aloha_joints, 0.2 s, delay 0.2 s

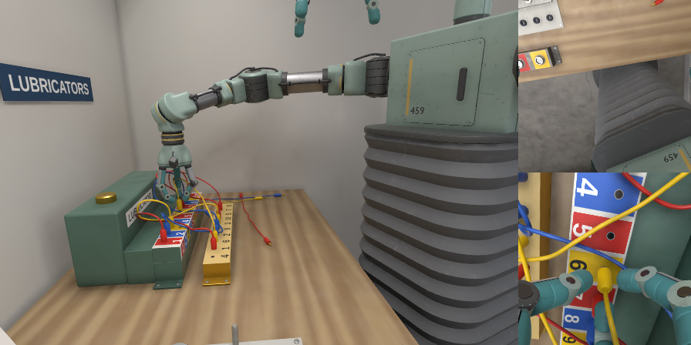R joints 90 42 -107 60 126 -90 84, 605 -387 130, 0 0 -100, 77 -64 0, 24, tips 0 -20 147, 18 10 146, -17 10 146. L joints 130 9 -85 85 -98 129 -54, 382 -22 519, 0 0 -100, 0 -100 0, 142, tips 0 82 147, 71 -41 147, -71 -41 147. Torso joints 475. Base. Camera 713 440 384, -39 -89 -23, -91 40 -3
[2.265, 0.150, -1.475, 1.481, -1.702, 2.256, -0.936, 1.00, 0.000, 0.082, 0.147, 0.071, -0.041, 0.147, -0.071, -0.041, 0.147, 1.578, 0.726, -1.866, 1.045, 2.191, -1.574, 1.461, 0.17, 0.000, -0.020, 0.147, 0.018, 0.010, 0.146, -0.017, 0.010, 0.146, 0.475, 0.000, 0.000, 0.000]

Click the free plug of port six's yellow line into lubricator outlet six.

[2.265, 0.150, -1.476, 1.479, -1.702, 2.256, -0.938, 1.00, 0.000, 0.082, 0.147, 0.071, -0.041, 0.147, -0.071, -0.041, 0.147, 1.577, 0.723, -1.868, 1.038, 2.190, -1.577, 1.458, 0.10, 0.000, -0.014, 0.147, 0.014, 0.008, 0.146, -0.013, 0.009, 0.146, 0.475, 0.000, 0.000, 0.000]
